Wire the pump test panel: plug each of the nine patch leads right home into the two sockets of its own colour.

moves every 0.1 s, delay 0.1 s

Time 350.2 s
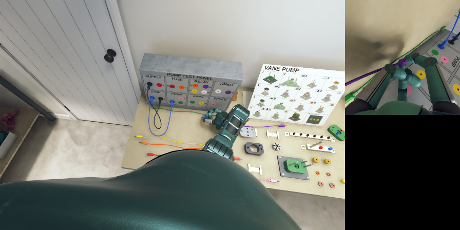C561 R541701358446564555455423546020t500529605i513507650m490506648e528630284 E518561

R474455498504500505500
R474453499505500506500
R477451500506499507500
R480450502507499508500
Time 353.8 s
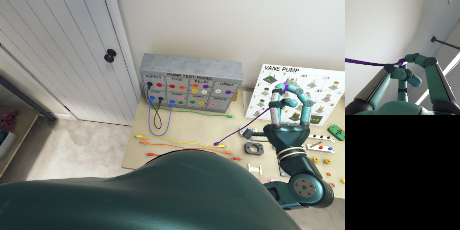C561 R567586314498450587501413450020t500529605i513508650m490506648e520644248 E518561

R505500491
R504500494
R502500497
R501500498
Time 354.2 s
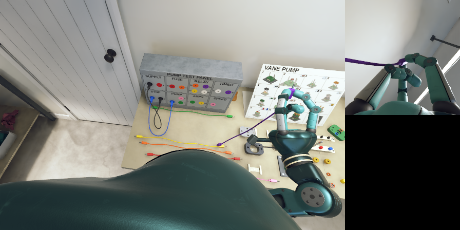C561 R569586311497450587501413450020t500529605i513508650m490506648e522643246 E518561

hold
hold
hold
hold
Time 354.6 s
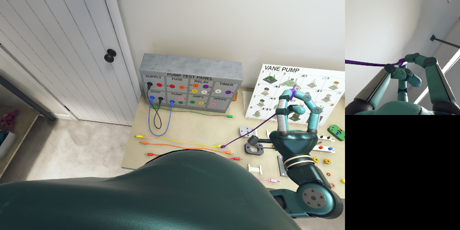C561 R569586310497450587501413450020t500529605i513508650m490506648e522643246 E518561

hold
B493500500
B480500500
B466500500
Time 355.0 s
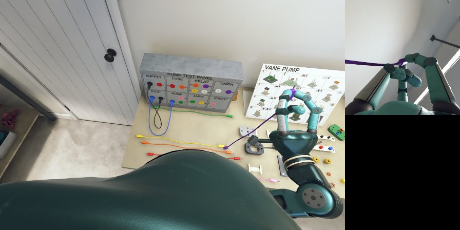C561 R569586310497451587501413451020t500529605i513508650m490506648e522643246 E518561

B460500499
B465500499
B480500499
hold
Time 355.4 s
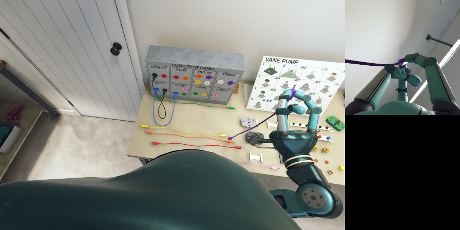C560 R570585311497450586501414450020t500529605i513508650m490506648e523644250 E518561

hold
hold
hold
hold
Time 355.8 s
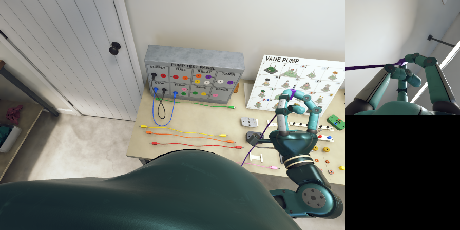C561 R569587310498451587501413451020t500529605i513508650m490506648e521643244 E518561

hold
hold
hold
hold
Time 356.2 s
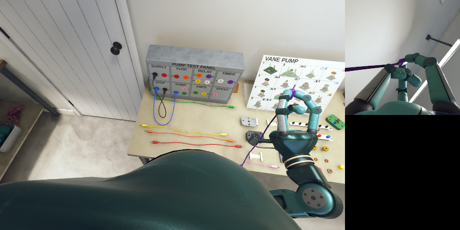C560 R569586311497450587501413450020t500529605i513508650m490506648e522643247 E518561

hold
hold
hold
hold
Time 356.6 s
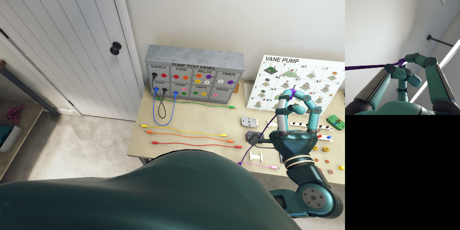C561 R569586310497450587501413450020t500529605i513508650m490506648e522643246 E518561

hold
hold
hold
hold
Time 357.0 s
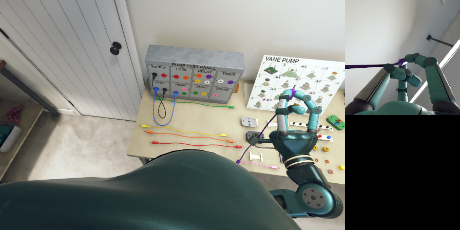C561 R569586310497450587501413450020t500529605i513508650m490506648e522643246 E518561

hold
hold
hold
hold
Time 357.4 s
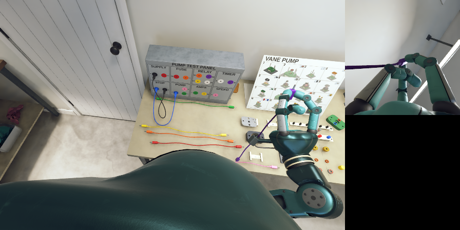C561 R569586310497450587501413450020t500529605i513508650m490506648e522643246 E518561

hold
hold
hold
hold
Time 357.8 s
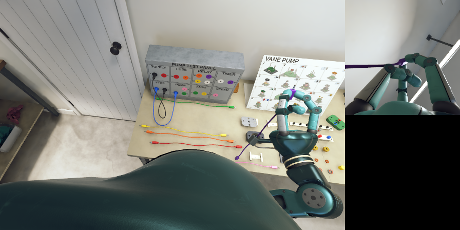C561 R569586310497450587501413450020t500529605i513508650m490506648e522643246 E518561

hold
hold
hold
hold
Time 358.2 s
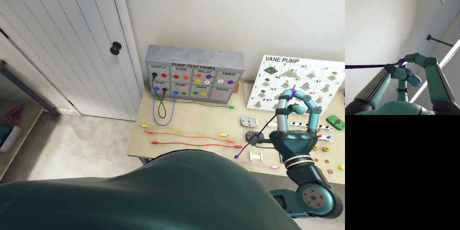C561 R569586310497450587501413450020t500529605i513508650m490506648e522643246 E518561

hold
hold
hold
hold
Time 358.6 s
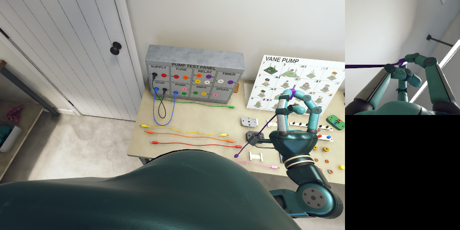C561 R569586310497450587501413450020t500529605i513508650m490506648e522643246 E518561

hold
hold
hold
hold
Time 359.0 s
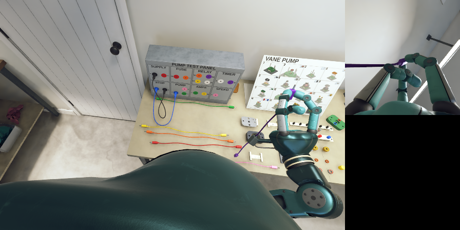C561 R569586310497450587501413450020t500529605i513508650m490506648e522643246 E518561

hold
hold
hold
hold
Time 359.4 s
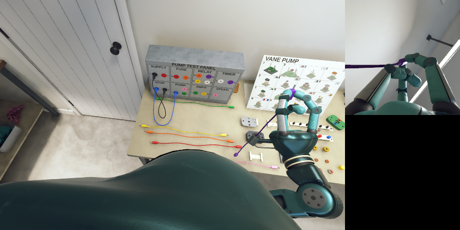C561 R569586310497450587501413450020t500529605i513508650m490506648e522643246 E518561

hold
hold
hold
hold
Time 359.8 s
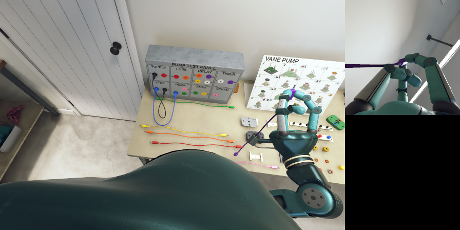C561 R569586310497450587501413450020t500529605i513508650m490506648e522643246 E518561

hold
hold
hold
hold
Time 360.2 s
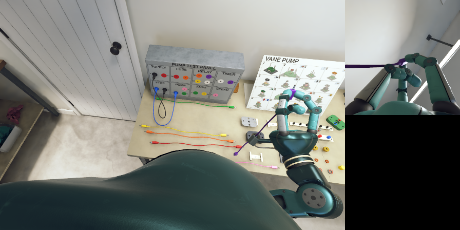C561 R569586310497450587501413450020t500529605i513508650m490506648e522643246 E518561

R501505503498499500500
R502512506497497500500
R502522511494494500500
R502530516492491499500
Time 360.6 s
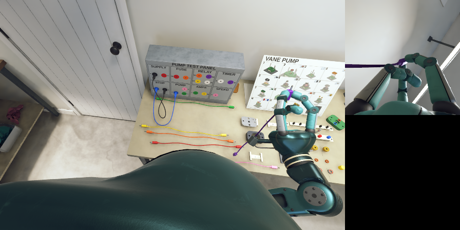C561 R570590312495453588503412453020t500529605i513508650m490506648e522643247 E518561

R497535518491489499500
R488536517492489499500
R475533513494489499500
R464529509496489499500
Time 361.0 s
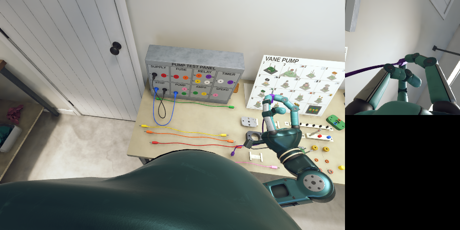C561 R566604319481463591508407464020t500529605i513508650m490506648e524643249 E518561

R454524506497488499500
R449521504499489499500
R448520503500489500500
R449520502500489500500
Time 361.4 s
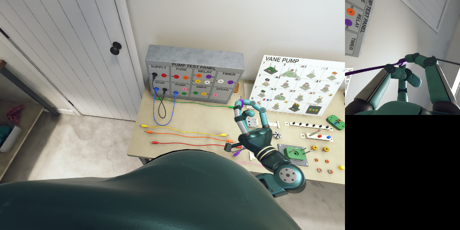C561 R547614322466466588512406468020t500529605i513508650m490506648e514645248 E518561

R449521502499488500500
R450523502498488499500
R453525502497486498500
R456527501496485497500
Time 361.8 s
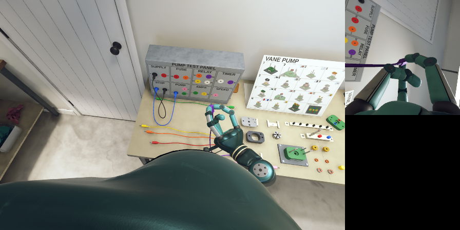C561 R526623323452467581517406472020t500529605i513508650m490506648e501647245 E518561

R459530500495484496500
R460533499494483495500
R461534499493483494500
R461534500494483493500
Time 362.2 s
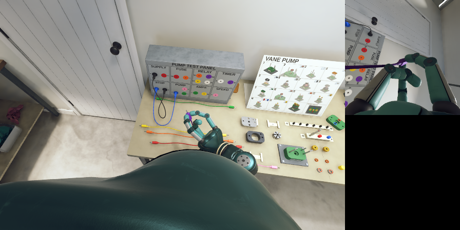C561 R508636322433476570517403482020t500529605i513508650m490506648e496647243 E518561

R461534500494483493500
R461534500494483493500
R461534500495483492500
R462534500496483491500
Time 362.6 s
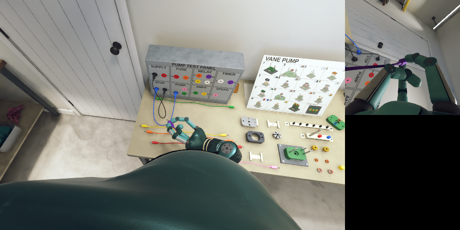C561 R491651322416488553510401494020t500529605i513508650m490506648e496647243 E518561

R465534500496484490500
R468533500495486489500
R472533500495488487500
R477533499495490485500
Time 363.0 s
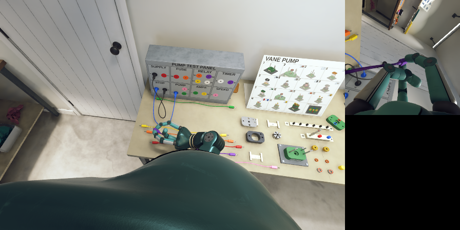C561 R476665322406503533497400501020t500529605i513508650m490506648e498647245 E518561

R481533498495492483500
R483533498496493482500
R484532498496493482500
R483532498497493482500
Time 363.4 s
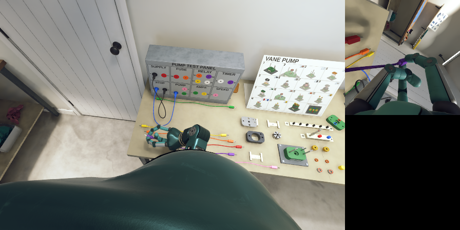C561 R468680321406527521473404505020t500529605i513508650m490506648e498647247 E518561

R483533498497493482500
R483533499498493482500
R484531499498494483500
R485529498498494485500
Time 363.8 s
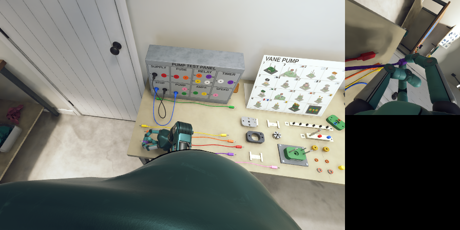C561 R462694320414551509449414505020t500529605i513508650m490506648e498647249 E518561

R488526498499496488500
R492523499500497491500
R496518500500498495500
R498512500500499498500
